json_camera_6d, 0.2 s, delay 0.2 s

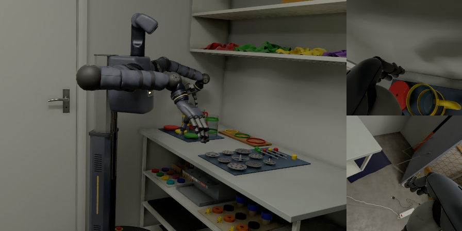R 76 77 1365, -6 98 19, 77 16 -62, 96, tips 15 -12 123, 21 106 124, 4 106 125, -13 107 122, -28 104 102. L 108 -71 2532, -5 98 18, 95 11 -30, 96, tips 15 9 123, 21 -101 126, 4 -104 126, -12 -104 122, -28 -102 103. Base. Camera 565, 5 -98 -19
{"right": {"position": [0.076, 0.077, 1.365], "rotation": [0.637, -0.107, 0.763, 0.768, 0.163, -0.619], "gripper": 0.096, "thumb": [0.015, -0.012, 0.123], "index": [0.021, 0.106, 0.124], "middle": [0.004, 0.106, 0.125], "ring": [-0.013, 0.107, 0.122], "little": [-0.028, 0.104, 0.102]}, "left": {"position": [0.108, -0.071, 2.532], "rotation": [0.315, -0.156, 0.936, 0.948, 0.105, -0.301], "gripper": 0.096, "thumb": [0.015, 0.009, 0.123], "index": [0.021, -0.101, 0.126], "middle": [0.004, -0.104, 0.126], "ring": [-0.012, -0.104, 0.122], "little": [-0.028, -0.102, 0.103]}, "base": [0.000, 0.000, 0.000]}

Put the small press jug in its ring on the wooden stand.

{"right": {"position": [0.076, 0.077, 1.364], "rotation": [0.637, -0.107, 0.763, 0.768, 0.163, -0.619], "gripper": 0.096, "thumb": [0.015, -0.012, 0.123], "index": [0.021, 0.106, 0.124], "middle": [0.004, 0.106, 0.125], "ring": [-0.013, 0.107, 0.122], "little": [-0.028, 0.104, 0.102]}, "left": {"position": [0.105, -0.050, 2.540], "rotation": [0.298, -0.161, 0.941, 0.953, 0.103, -0.284], "gripper": 0.096, "thumb": [0.015, 0.009, 0.123], "index": [0.021, -0.103, 0.125], "middle": [0.004, -0.103, 0.125], "ring": [-0.013, -0.104, 0.122], "little": [-0.028, -0.103, 0.103]}, "base": [0.000, 0.000, 0.000]}
